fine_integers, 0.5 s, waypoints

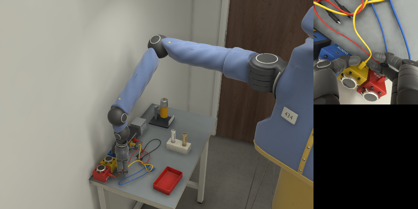R 527 -703 33, -1 -18 -98, 46 87 -16, 27, tips 0 -25 159, 15 27 161, -15 22 161. Base. Camera 1133 431 1243, -50 -67 -54, -79 61 -2
52746,-70312,3344,7397,30108,-2729,2728,0,-2538,15946,1517,2715,16051,-1517,2164,16058,0,0,0

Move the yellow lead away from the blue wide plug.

51715,-68218,6872,7392,30138,-2704,2199,0,-2285,15860,1517,2181,15967,-1517,2139,16069,-13,16,0
